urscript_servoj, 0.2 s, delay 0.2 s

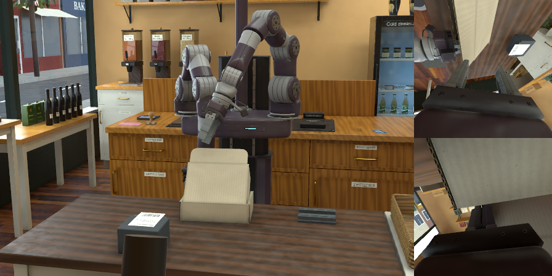R joints -30 38 83 70 31 -91 7, 455 -94 98, 99 -2 -14, 3 100 3, 6. L joints -27 1 43 95 35 16 -98, 438 -43 259, 33 -35 -88, 94 2 35, 62. Torso joints 785. Base. Camera 2122 349 593, -96 -22 -19, -22 98 -1
servoj([-0.5224, 0.6623, 1.4454, 1.2217, 0.5381, -1.5912, 0.1260]) # right
rq_move(238) # right
servoj([-0.4710, 0.0146, 0.7527, 1.6661, 0.6193, 0.2765, -1.7105]) # left
rq_move(87) # left
set_torso([0.785])
set_base([0.000, 0.000, 0.0000])

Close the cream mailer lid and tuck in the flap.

servoj([-0.5235, 0.6660, 1.4441, 1.2175, 0.5395, -1.5929, 0.1245]) # right
rq_move(255) # right
servoj([-0.4649, 0.0140, 0.8447, 1.6253, 0.7019, 0.2272, -1.7729]) # left
set_base([0.000, 0.000, 0.0001])
